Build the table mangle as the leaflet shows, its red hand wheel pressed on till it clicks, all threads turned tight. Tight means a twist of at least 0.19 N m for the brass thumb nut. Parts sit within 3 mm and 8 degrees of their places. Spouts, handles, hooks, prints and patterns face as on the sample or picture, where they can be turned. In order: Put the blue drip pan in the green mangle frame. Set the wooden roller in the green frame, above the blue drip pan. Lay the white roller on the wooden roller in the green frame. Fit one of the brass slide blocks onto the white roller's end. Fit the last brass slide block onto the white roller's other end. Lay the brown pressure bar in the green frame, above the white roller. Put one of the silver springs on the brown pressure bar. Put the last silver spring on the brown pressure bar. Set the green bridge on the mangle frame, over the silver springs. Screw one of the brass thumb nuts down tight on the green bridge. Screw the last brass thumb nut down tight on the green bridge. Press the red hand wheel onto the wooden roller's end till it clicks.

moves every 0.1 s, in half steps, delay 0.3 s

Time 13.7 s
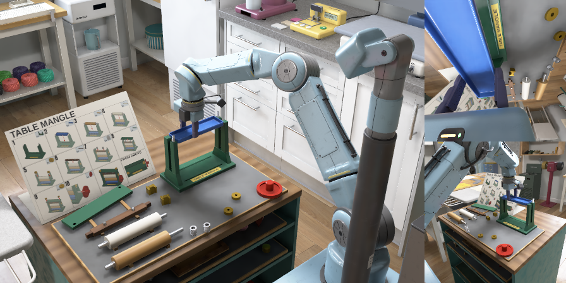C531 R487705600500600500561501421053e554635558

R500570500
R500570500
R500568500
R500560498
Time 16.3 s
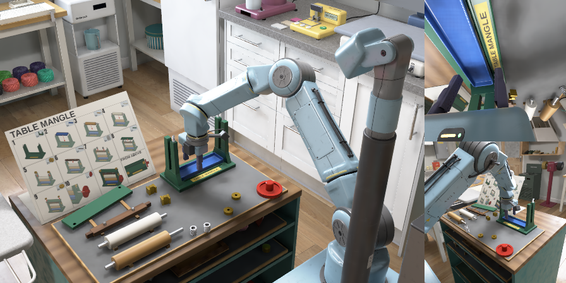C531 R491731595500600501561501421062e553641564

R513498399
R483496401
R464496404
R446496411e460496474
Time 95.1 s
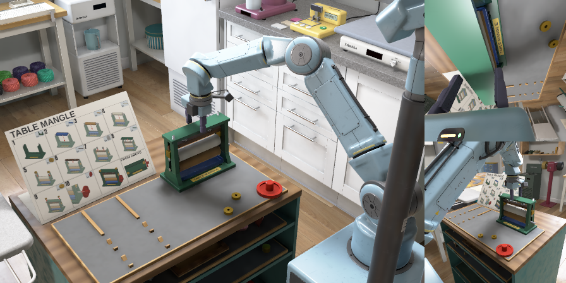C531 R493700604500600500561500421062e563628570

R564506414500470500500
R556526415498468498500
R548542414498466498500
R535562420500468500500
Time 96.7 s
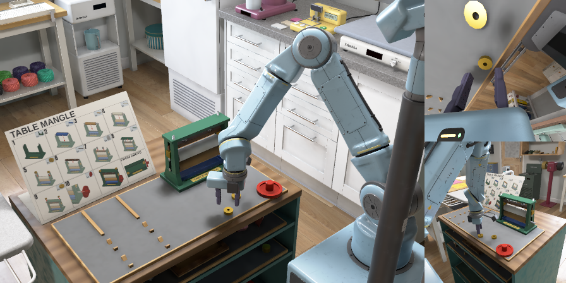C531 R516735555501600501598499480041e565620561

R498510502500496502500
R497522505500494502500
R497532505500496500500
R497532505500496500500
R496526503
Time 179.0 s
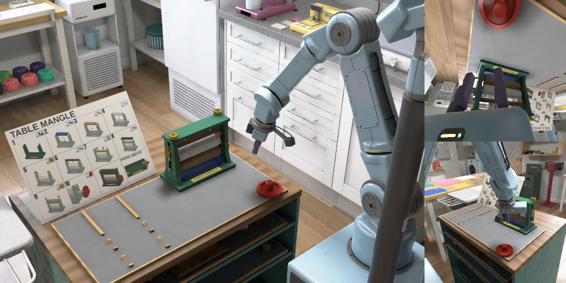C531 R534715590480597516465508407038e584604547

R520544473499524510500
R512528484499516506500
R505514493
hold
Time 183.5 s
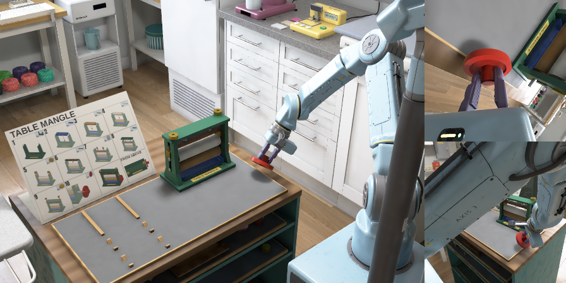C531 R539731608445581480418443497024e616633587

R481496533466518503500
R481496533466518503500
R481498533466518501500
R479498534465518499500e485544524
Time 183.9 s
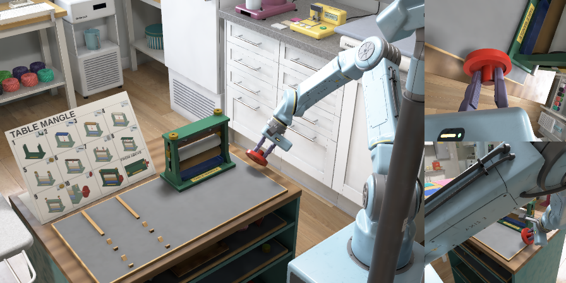C531 R535730615439573470421443523024e615641592

R479498534465516499500e483546523
R478498532464514499500
R476496532464514499500
R479496534464514499500
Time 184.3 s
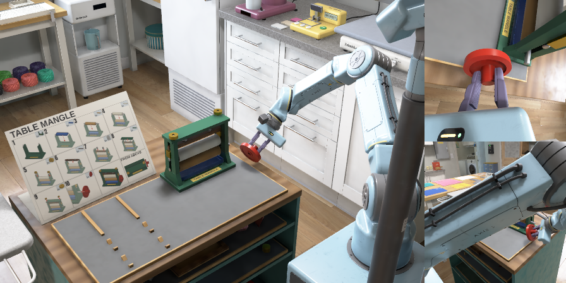C531 R531729623433563460426452547024e612649597

R479498534464514499500
R478500532463512497500
R478500530465510497500
R482500527465510497500
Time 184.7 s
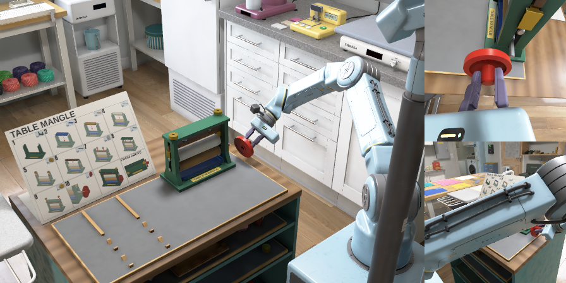C531 R526728630429552452432468566024e606659601

R483504523467508497500
R479506505477506497500
R474504488490502498500
R482502487496500499500
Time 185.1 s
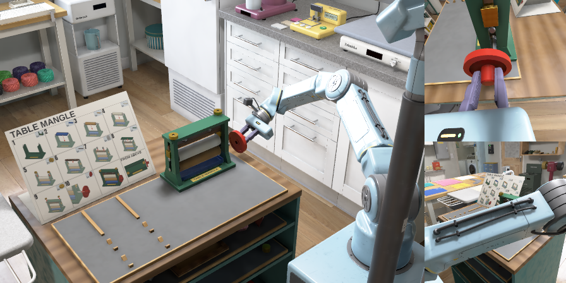C531 R522728636426539445437489577024e599671604

hold
R502500500
hold
hold
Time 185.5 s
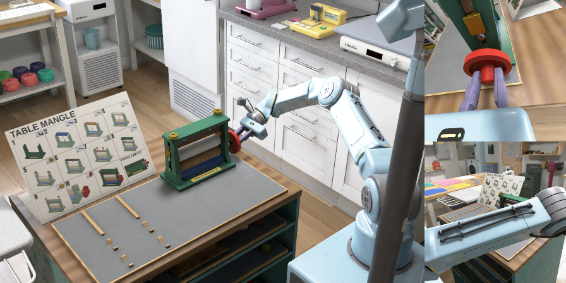C531 R517729636426534443439499579024e595675605

R497500496
R493500493498500500500
R491500491
R491502493
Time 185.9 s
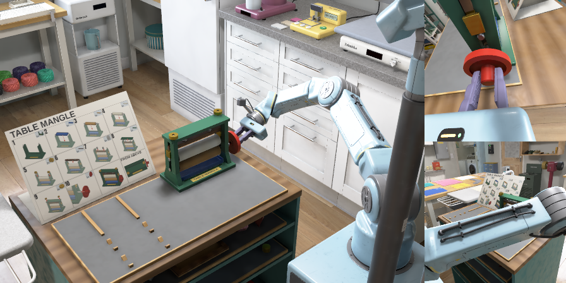C531 R517729636426534443439499579024e595675605

R491500493
R491498491
R491498491
R491498493
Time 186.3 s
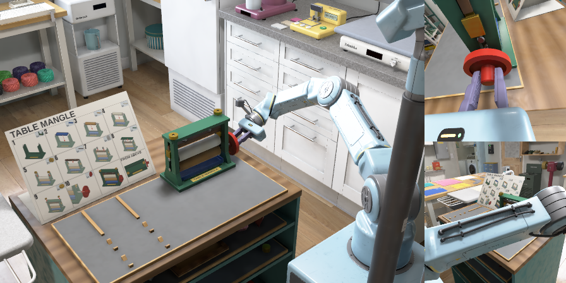C531 R516729634426534443439500579024e595675605

R491498493
R493498495
hold
hold
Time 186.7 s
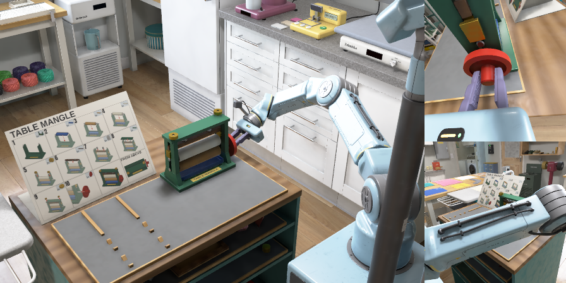C531 R514729633426534442439500579024e594674604

R498498498
R500498500
R502496502
R503496504
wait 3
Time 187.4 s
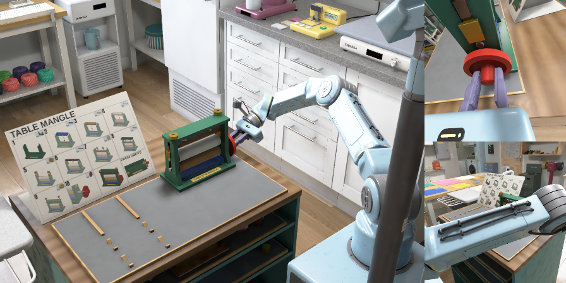C531 R513729633426534443439500579024e594674604

R500498500500500500500
hold
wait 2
R500500500500500500516
hold
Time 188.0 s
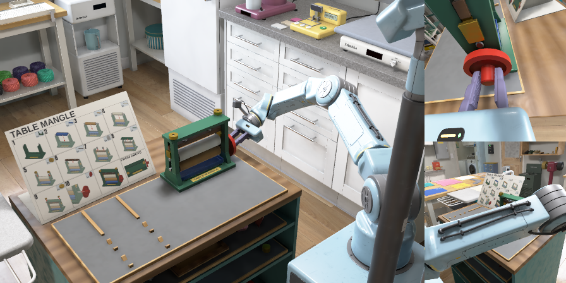C531 R513729633426534442439500579024e594674604

hold
hold
R507500505
R519496517500502500500
R533486531
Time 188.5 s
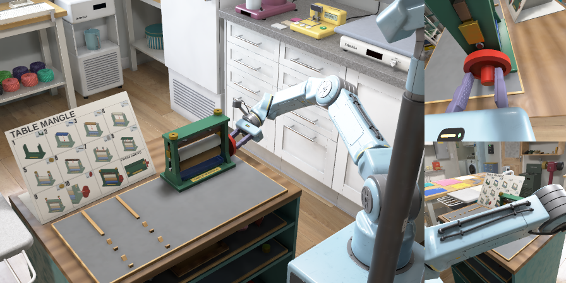C531 R513729633426534443439499579040e593674604

R547466542
R548452539498500500532
R536452527
R518464513500500500500
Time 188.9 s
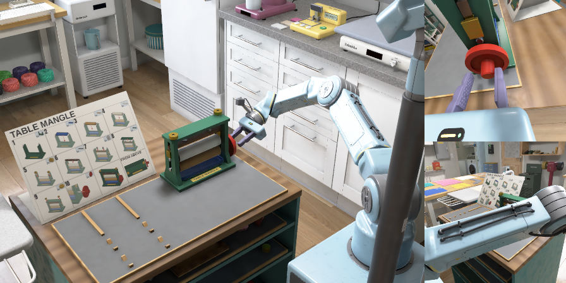C531 R517728637425534443439499580040e595675605

R507480505
hold
hold
hold
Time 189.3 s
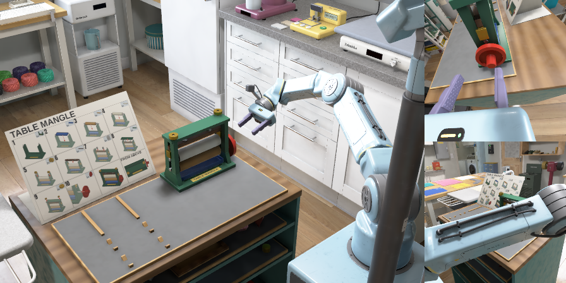C531 R525718643425534443439500580067e598672605

hold
hold
hold
hold
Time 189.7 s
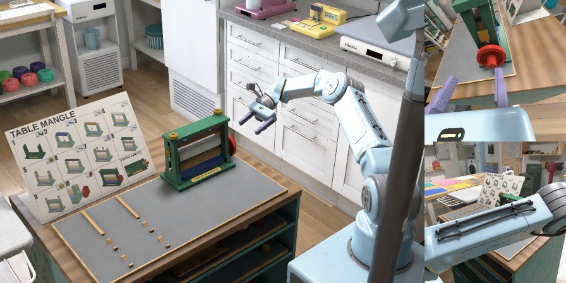C531 R525718643425534443439500580072e598672604

R498500500
hold
hold
hold
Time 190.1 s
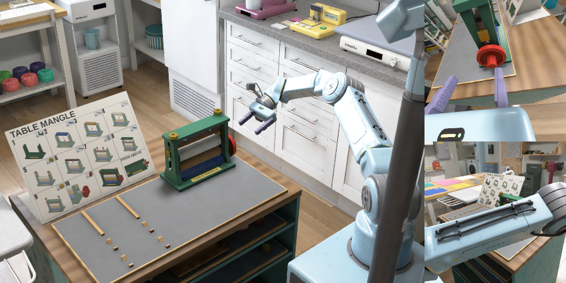C531 R525718643425534443439500580072e598672604

done
